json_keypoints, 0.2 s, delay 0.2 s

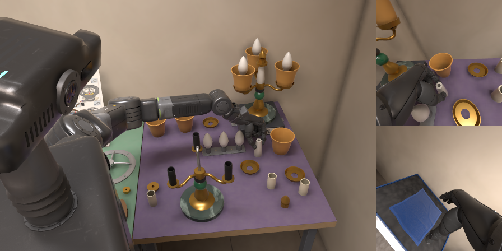R 339 -518 510, 0 0 -100, 100 0 0, 96, tips 15 -12 123, 21 106 124, 4 106 125, -13 107 122, -28 104 102. L 568 385 54, 6 -37 -93, -98 -17 0, 9, tips 15 -30 125, 15 -65 126, 6 -43 74, -10 -40 66, -21 -39 60. Base. Camera 91 -308 811, 24 74 -62, 93 -37 -8
{"right": {"points": [338.9, -518.1, 630.0, 281.3, -517.9, 509.8, 397.3, -517.9, 510.2], "thumb": [14.9, -12.0, 123.1], "index": [21.1, 105.7, 124.2], "middle": [3.9, 106.3, 125.3], "ring": [-12.6, 106.7, 121.6], "little": [-28.2, 104.4, 102.2]}, "left": {"points": [560.5, 428.7, 165.5, 553.5, 382.2, 54.2, 582.4, 387.3, 54.1], "thumb": [15.1, -29.8, 124.5], "index": [15.1, -64.8, 125.7], "middle": [6.3, -43.3, 74.3], "ring": [-9.8, -40.3, 66.2], "little": [-20.9, -38.9, 59.7]}, "base": [0.0, 0.0, 0.000]}

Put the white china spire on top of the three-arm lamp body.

{"right": {"points": [338.7, -518.0, 630.0, 281.2, -517.9, 509.8, 397.2, -517.8, 510.3]}, "left": {"points": [560.5, 428.8, 165.6, 558.2, 383.1, 54.2, 577.9, 386.5, 54.2], "thumb": [16.0, -39.6, 121.5], "index": [17.0, -55.5, 122.6], "middle": [6.3, -43.3, 71.3], "ring": [-9.8, -40.3, 63.2], "little": [-20.0, -38.9, 56.3]}, "base": [0.1, 0.0, 0.000]}
